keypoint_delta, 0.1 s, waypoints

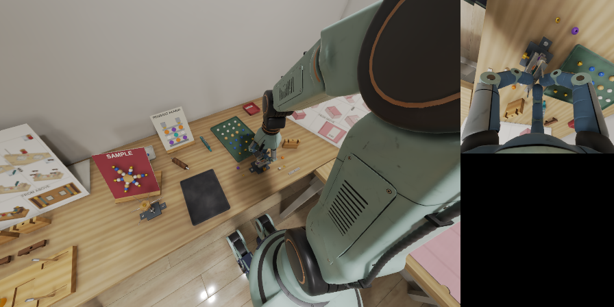R 134 520 357, 1 100 0, -48 0 87, 10, tips 0 -15 133, 10 6 132, -10 6 132. Base. Head -28 55. Camera 605, 0 82 57, 100 0 0

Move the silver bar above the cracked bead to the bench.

R500482500498501504502501496t500502499i500498499m500499500 B500500500 E500499
